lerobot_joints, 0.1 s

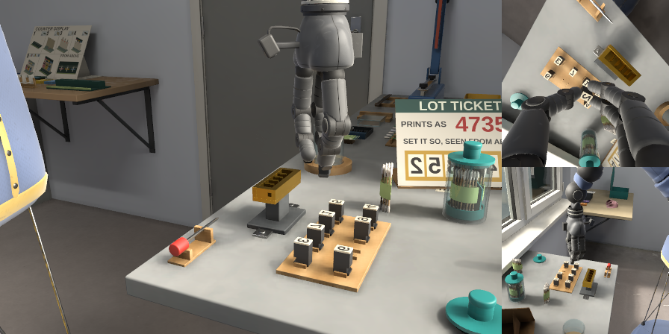R joints 131 12 -122 112 -55 29 78, 660 43 135, 0 0 -100, -33 94 0, 11, tips 0 -18 176, 15 13 177, -15 18 179. Torso joints 503. Camera 669 -582 311, -16 94 -31, 99 16 -2
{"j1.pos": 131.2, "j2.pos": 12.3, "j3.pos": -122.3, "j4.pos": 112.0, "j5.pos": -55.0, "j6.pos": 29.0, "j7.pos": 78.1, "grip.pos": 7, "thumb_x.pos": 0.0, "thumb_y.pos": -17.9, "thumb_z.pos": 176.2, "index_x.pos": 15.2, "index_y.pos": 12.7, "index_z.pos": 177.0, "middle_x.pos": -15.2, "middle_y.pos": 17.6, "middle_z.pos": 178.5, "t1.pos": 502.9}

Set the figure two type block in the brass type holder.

{"j1.pos": 132.8, "j2.pos": 10.0, "j3.pos": -123.1, "j4.pos": 112.8, "j5.pos": -51.9, "j6.pos": 29.6, "j7.pos": 57.3, "grip.pos": 0, "thumb_x.pos": 0.0, "thumb_y.pos": -14.7, "thumb_z.pos": 175.0, "index_x.pos": 15.2, "index_y.pos": 13.1, "index_z.pos": 177.1, "middle_x.pos": -15.2, "middle_y.pos": 11.2, "middle_z.pos": 176.6, "t1.pos": 502.7}
